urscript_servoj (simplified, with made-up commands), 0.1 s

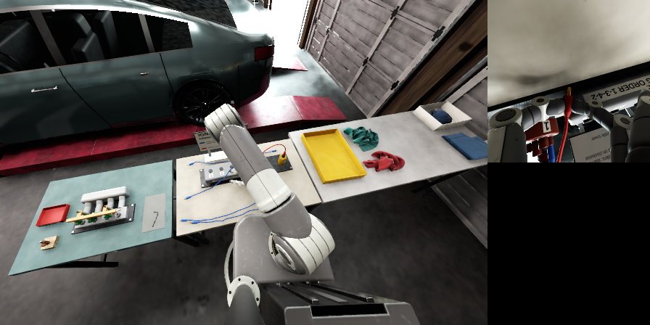R joints -35 68 -23 139 139 82 115, 479 100 770, 59 29 -75, -7 95 30, 7, tips 0 -18 157, 30 121 160, 0 12 159, -30 126 156. Torso joints 831. Base. Camera 9 155 1686, 54 -2 -84, -3 -100 0
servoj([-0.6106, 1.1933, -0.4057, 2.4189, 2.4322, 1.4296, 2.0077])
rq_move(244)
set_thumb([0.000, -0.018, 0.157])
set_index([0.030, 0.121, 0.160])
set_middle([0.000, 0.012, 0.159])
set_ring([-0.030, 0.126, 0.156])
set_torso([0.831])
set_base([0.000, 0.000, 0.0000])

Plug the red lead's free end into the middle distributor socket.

servoj([-0.5870, 1.1852, -0.4656, 2.4595, 2.2735, 1.5813, 1.9134])
rq_move(255)
set_thumb([0.000, -0.005, 0.149])
set_index([0.030, 0.126, 0.156])
set_middle([0.000, -0.010, 0.145])
set_ring([-0.030, 0.126, 0.155])
set_base([0.000, 0.000, -0.0002])
